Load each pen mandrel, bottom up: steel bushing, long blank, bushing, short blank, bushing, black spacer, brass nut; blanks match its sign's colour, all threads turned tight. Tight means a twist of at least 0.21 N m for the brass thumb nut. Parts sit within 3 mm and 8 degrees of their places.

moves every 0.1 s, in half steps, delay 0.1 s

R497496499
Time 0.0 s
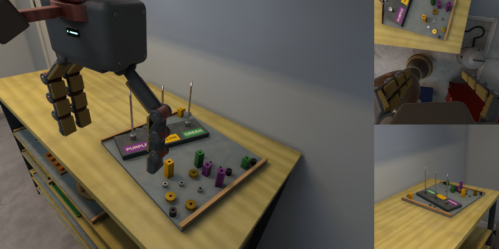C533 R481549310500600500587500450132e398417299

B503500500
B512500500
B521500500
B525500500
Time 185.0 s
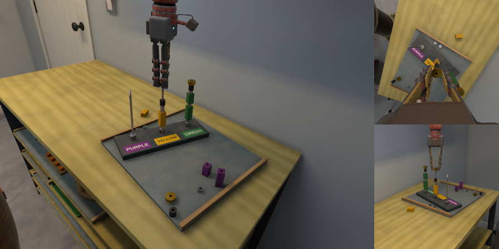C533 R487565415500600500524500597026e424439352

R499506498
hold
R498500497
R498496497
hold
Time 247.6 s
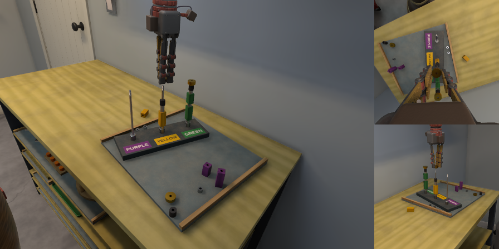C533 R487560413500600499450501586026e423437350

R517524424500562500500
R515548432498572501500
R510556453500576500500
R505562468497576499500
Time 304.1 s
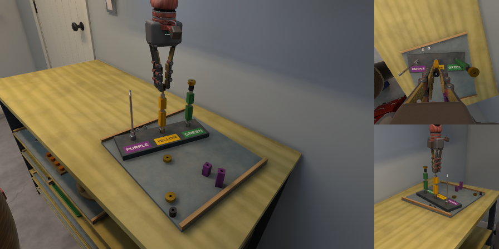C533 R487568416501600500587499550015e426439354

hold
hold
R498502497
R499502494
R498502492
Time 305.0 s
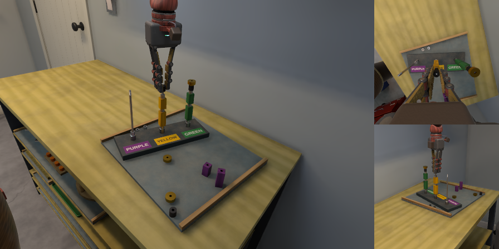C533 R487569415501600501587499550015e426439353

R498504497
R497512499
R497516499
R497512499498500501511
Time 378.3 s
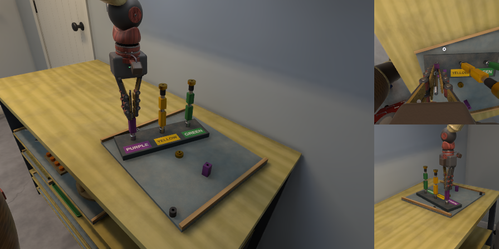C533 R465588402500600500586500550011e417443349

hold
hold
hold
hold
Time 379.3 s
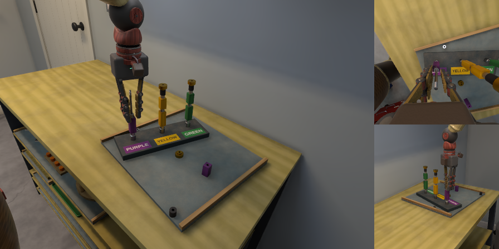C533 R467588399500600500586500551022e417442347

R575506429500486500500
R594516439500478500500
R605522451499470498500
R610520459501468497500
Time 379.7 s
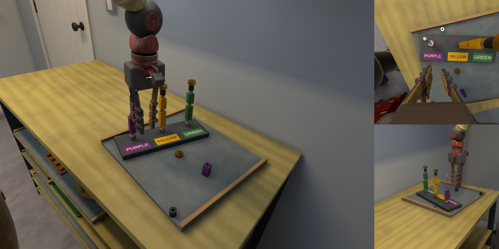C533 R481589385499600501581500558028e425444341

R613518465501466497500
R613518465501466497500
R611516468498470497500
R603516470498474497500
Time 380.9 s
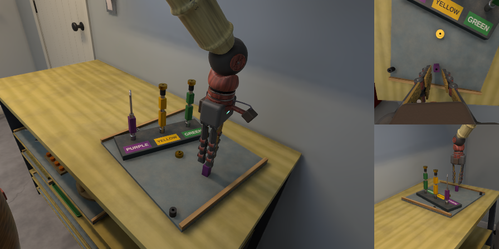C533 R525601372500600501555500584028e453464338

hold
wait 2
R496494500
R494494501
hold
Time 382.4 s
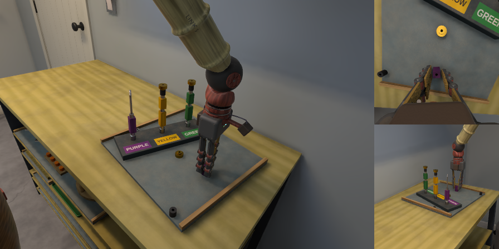C533 R525612372500600500554500584028e456470340

hold
hold
hold
hold
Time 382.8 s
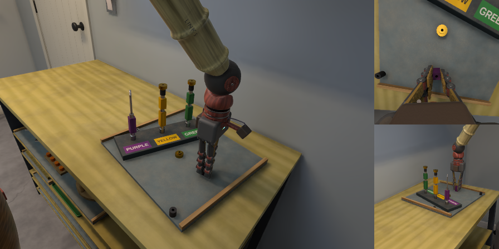C533 R525613372501600500554500584019e456471340

hold
R494478501
R489456504
R470428512
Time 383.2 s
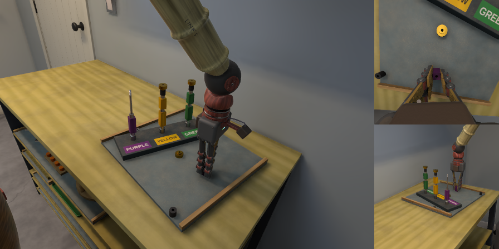C533 R525612372500600500554500584019e456470340

R446416518500502500500
R428410526500508500500
R419416531499516503500
R417420532499520503500
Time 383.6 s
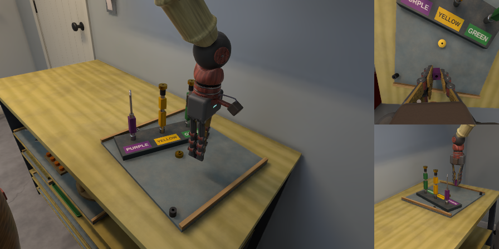C533 R516597376502600500556499583019e446457340

R417424532499524503500
R417422532499526503500
R415422531500526504500
R415420531501526502500
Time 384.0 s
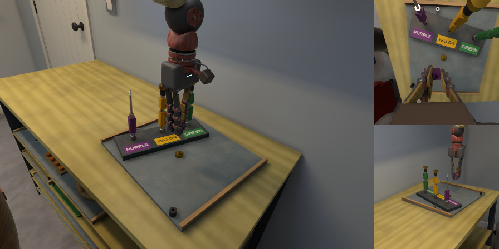C533 R500582382501600500568499573019e432445339

R415422531501526502500
R418426534499524503500
R420436537499522503500
R424454544499518503500
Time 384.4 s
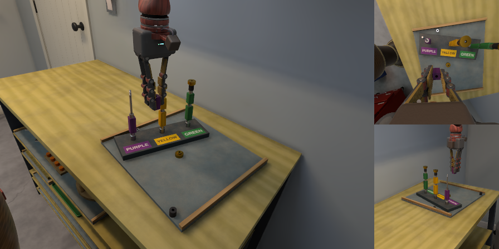C533 R483567389501600500580499560019e417434337

R428472547501514502500
R438490546501510502500
R452500541
R468504529
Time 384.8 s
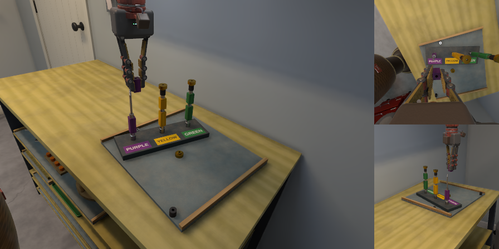C533 R469561398501600500586499551019e409430337

R482502517
R491500505
hold
hold
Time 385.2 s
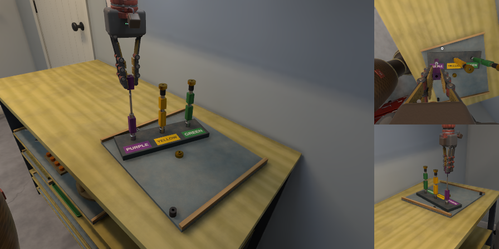C533 R464562402500600500586500551019e408431339

hold
Re503514505
hold
hold
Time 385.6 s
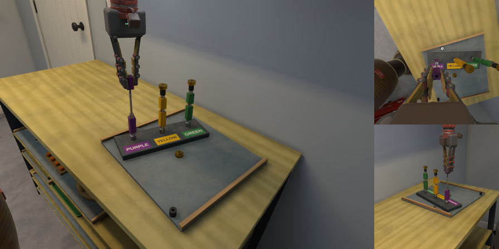C533 R464562402500600500586500551019e408431339

hold
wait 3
R500498496
hold
hold
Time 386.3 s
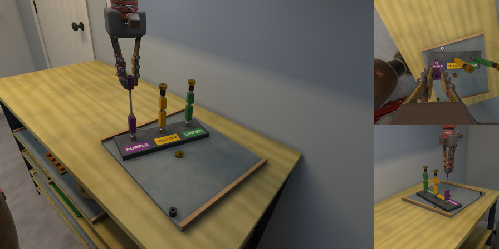C533 R464562402500600500586500551019e407431339

hold
R499498498
R499502498
R499504498
R499506498
R499506498499500498500
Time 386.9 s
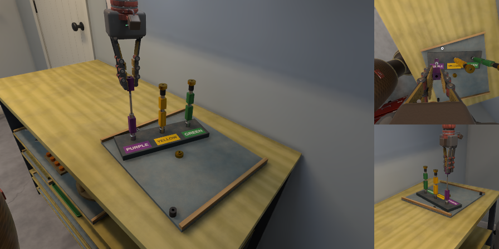C533 R464563402500600500586500551019e408432339

R499508498
R498510497
R501508497
R501506497
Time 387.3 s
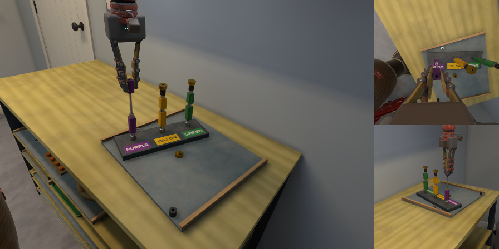C533 R464565402501600500586499551019e408432340

R498508497
R498508497
R498508497
R501504497
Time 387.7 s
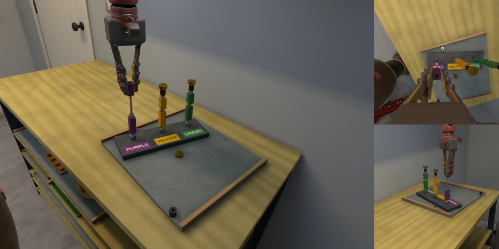C533 R464567402501600500586499551019e409433341

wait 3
R503502496
hold
R505502497
hold
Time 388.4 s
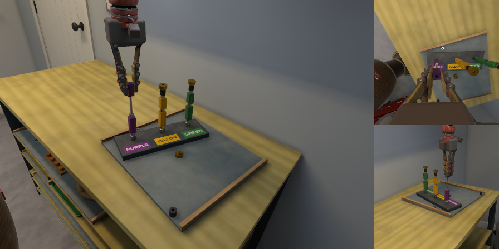C533 R464567402501600500586500551019e409433341

hold
R503502496
R498502497
hold
R496502497
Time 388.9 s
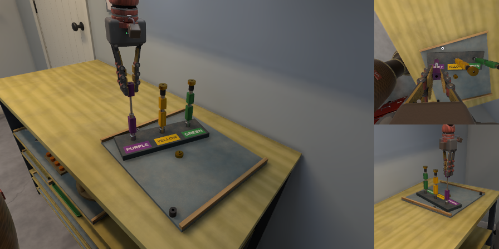C533 R464567402501600500586500551019e409433341

R494502497
hold
hold
hold
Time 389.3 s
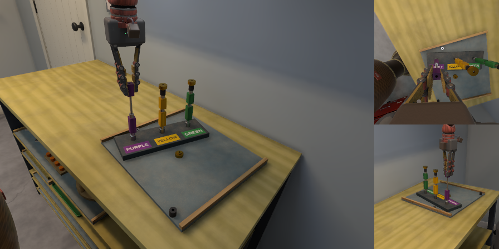C533 R464567402501600500586499551019e409433341

R496502497
R499502498
R500502500
hold
R503502501
hold
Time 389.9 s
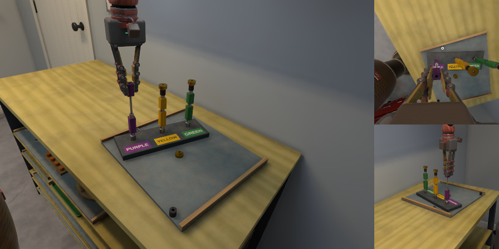C533 R464567402501600499586500551019e409433341

R503502501
hold
hold
R501508497
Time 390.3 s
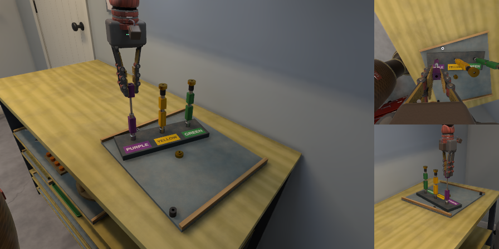C533 R464568402500600499586500551019e410434342

R500526496
R500548496
R498558497
R498552497
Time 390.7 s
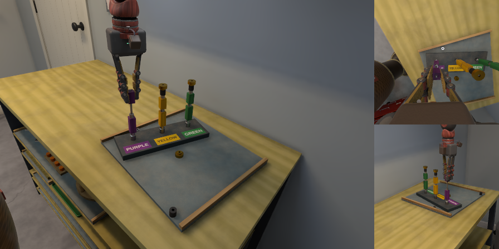C533 R465575402501600500586500551019e411436343

R498536497500500500500
R498522497
R498514497500500500510
hold
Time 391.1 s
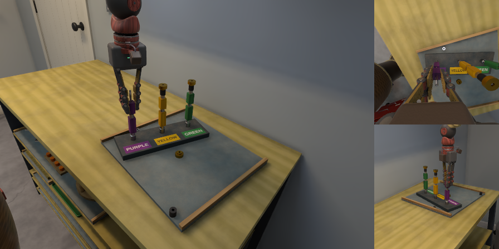C533 R464583402501600499586500551019e414440347

hold
hold
hold
R499498498
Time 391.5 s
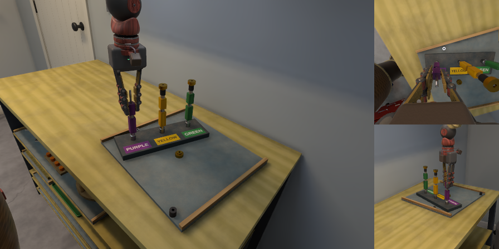C533 R464583402501600499586500551026e415440347

hold
R499498498
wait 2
R491494512
R481492531500502500500
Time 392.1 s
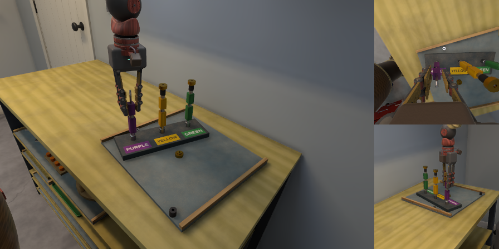C533 R464583402501600499586500551029e415440347

R472490548500506500500
R468490550501516502540
R474494544502538503500
R481496536503560505500
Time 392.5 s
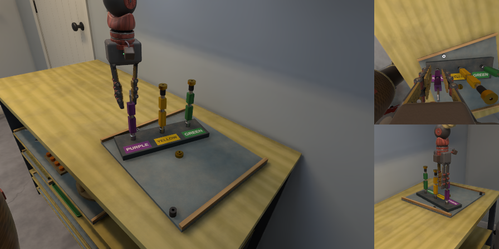C533 R459582412500600499590500544029e413441351

R485502527504574507500
R489504522505576504500
R492506518506576503500
R494508517506576503500
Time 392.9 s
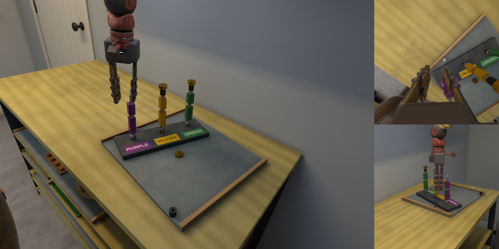C533 R456583417497600502600503495041e413442354

R499510514506576503500
R502512512506576503500
R507514508508576502500
R506516503507576501500
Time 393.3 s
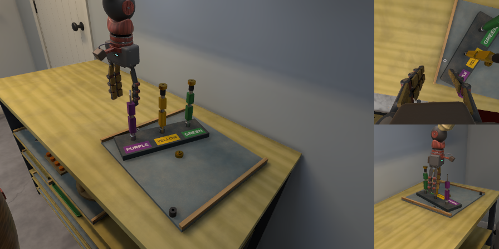C533 R456586421498600508583507444069e413443355

R508514502507574501500
R510514501506574499500
R512514500506576499500
R511514499505576497500
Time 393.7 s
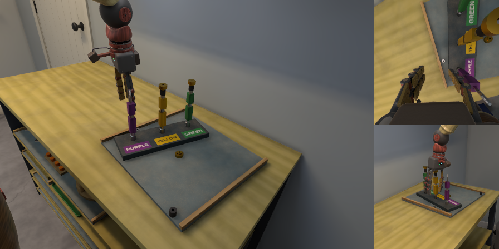C533 R458589422504599513544510411069e413444355

R511514499505576497500
R511514499506574494500
R511514499504574495500
R512514500503576494500
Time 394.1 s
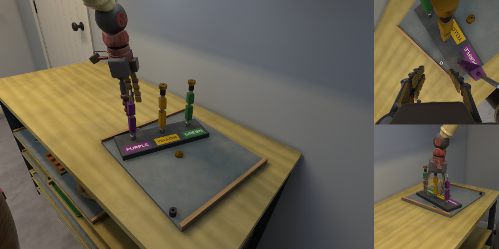C533 R460593422513598512493513401069e413445357

R514514501503578494500
R514516501502576492500
R518520499501576493500
R519524501501574493500
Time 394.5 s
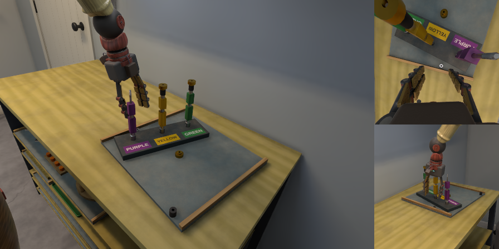C533 R463597423522598505444516419069e412450360

R521530500502562495500
R522532499500546496500
R519530497501526497500
R510522497
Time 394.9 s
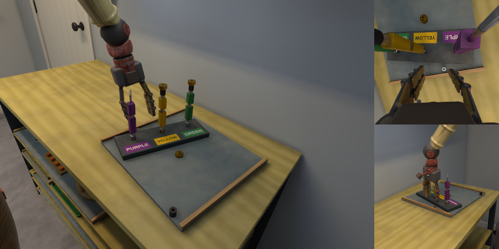C533 R468603423525597495417518447069e414458366

R503510496
R501500497
hold
hold
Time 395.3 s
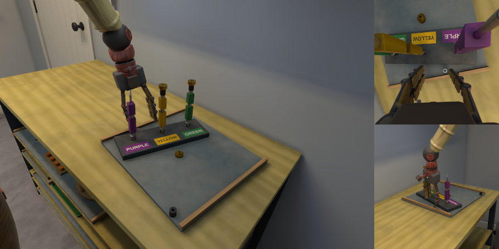C533 R468606423525597495417519448069e415460367

hold
hold
R501508497
R501518497501500497500
R501524497
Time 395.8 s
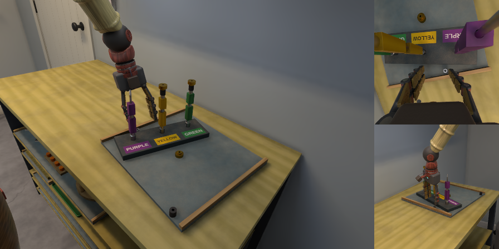C533 R469607423525597495417519448069e415461368

R500522500
R499516498
R501510497
R509502504
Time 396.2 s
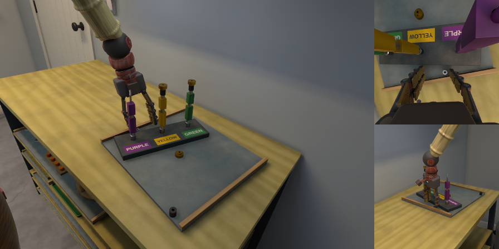C533 R469612423526596495417520448069e416464369

R518498508
R528496514
R533498514
R537498518
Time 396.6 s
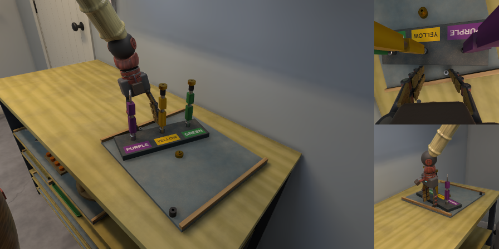C533 R473612426526596495417520448069e418466371

R541496521
R542496522
R539496522500498500500
R534496520500490500500
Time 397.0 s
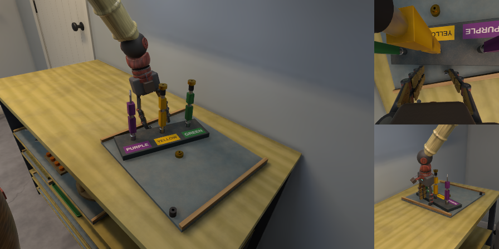C533 R481612431526596495417520448069e422469373

R528496521502478499500
R520496523502460499500
R514496524502444499500
R509496529502434499500
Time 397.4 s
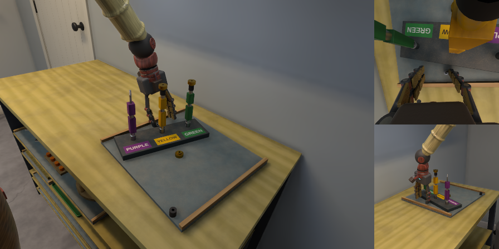C533 R486612436526597500429519433069e425472374

R507498528502434499500
R505498525500444500500
R503494519500456500500
R498486505500474500500
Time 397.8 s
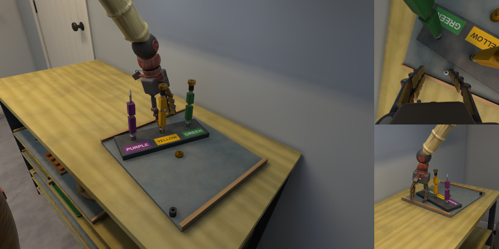C533 R488612441524596511463519409069e427471374

R496478497
R496474493
R496480493
R498488497
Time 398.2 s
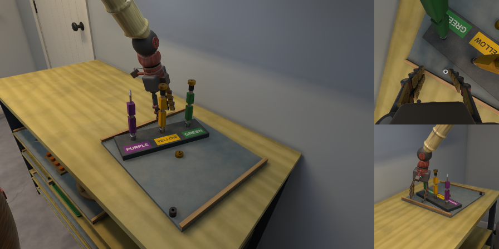C533 R487609441523596513470520407069e427468373

hold
hold
hold
hold
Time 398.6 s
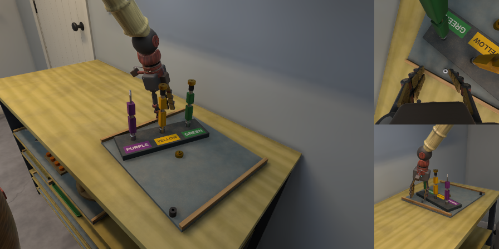C533 R487609441523596513470520407069e427468372

R499486498499474503460
R501476497497448504460
R503472498496430505460
R501476497496426505500
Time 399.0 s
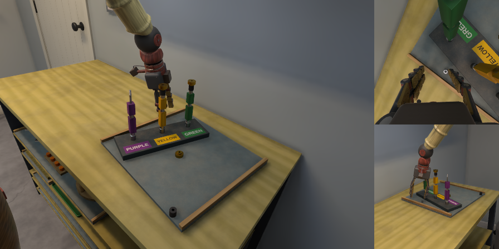C533 R487606441518597516492518402069e428466371

R501478497494424506500
R502478499494422506460
R500478500493422504465
R499482498494424501500
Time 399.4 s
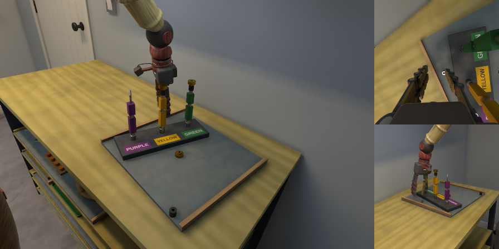C533 R487602441505598518543514411044e432464369

R499482498494424501500
R498482497493422499500
R497484495495422498500
R496488493494424497500
